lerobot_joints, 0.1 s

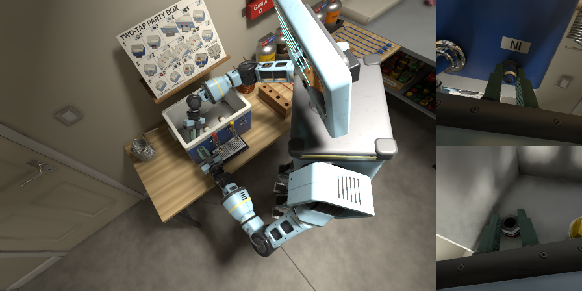R joints 85 20 -79 62 109 -61 -114, 582 -18 160, 0 67 -74, -58 -60 -55, 26. L joints 36 28 -49 100 -3 -7 39, 532 31 160, 73 -69 -2, 69 73 0, 20. Torso joints 495. Base. Camera 199 438 1079, 24 -42 -87, -96 -21 -16
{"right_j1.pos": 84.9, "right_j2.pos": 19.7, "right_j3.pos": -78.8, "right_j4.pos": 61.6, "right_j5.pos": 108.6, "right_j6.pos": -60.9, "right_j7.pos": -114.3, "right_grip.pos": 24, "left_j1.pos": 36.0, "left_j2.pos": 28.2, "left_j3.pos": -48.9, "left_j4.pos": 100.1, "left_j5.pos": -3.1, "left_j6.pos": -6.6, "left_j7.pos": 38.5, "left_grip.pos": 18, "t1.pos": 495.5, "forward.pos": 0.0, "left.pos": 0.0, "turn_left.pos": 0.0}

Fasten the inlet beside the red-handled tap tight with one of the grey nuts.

{"right_j1.pos": 84.9, "right_j2.pos": 19.7, "right_j3.pos": -78.8, "right_j4.pos": 61.6, "right_j5.pos": 108.6, "right_j6.pos": -60.9, "right_j7.pos": -114.3, "right_grip.pos": 0, "left_j1.pos": 35.9, "left_j2.pos": 28.1, "left_j3.pos": -48.8, "left_j4.pos": 100.0, "left_j5.pos": -3.7, "left_j6.pos": -6.4, "left_j7.pos": 38.0, "left_grip.pos": 0, "t1.pos": 495.5, "forward.pos": -0.1, "left.pos": -0.1, "turn_left.pos": 0.0}
